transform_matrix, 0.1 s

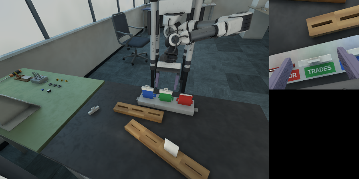R 681 -1 129, 52 -5 -85, -11 -99 -1, 82. Base. Camera 1205 16 523, -74 -27 -62, -27 96 -9
matrix: 0.847 -0.112 0.520 0.681 -0.099 -0.994 -0.053 -0.001 0.522 -0.007 -0.853 0.129; gripper: 0.082
base: 0.000 0.000 0.000

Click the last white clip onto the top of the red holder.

matrix: 0.830 -0.224 0.510 0.690 -0.194 -0.975 -0.111 -0.025 0.522 -0.007 -0.853 0.157
